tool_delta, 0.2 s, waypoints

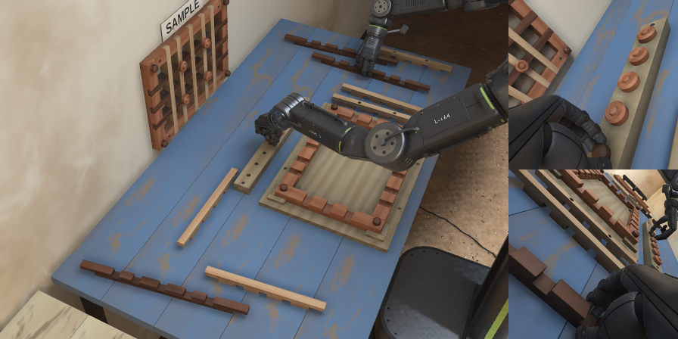R 388 1088 1541, 0 100 0, -47 0 -88, 14, tips 13 26 104, 20 52 106, 5 52 105, -8 34 53, -18 33 49. L 63 1063 1184, 0 100 0, 50 0 -87, 13, tips 12 -24 105, 20 -49 105, 6 -50 105, -8 -34 54, -18 -33 49. Base. Camera 1102, 1 71 71, 100 -1 0

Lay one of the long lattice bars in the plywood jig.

R499500499500500499487t501513496i499494498m500495498r500500498l500500497 L500500480501500500487t502484495i498506498m500506498r500500498l501499498 B500500500
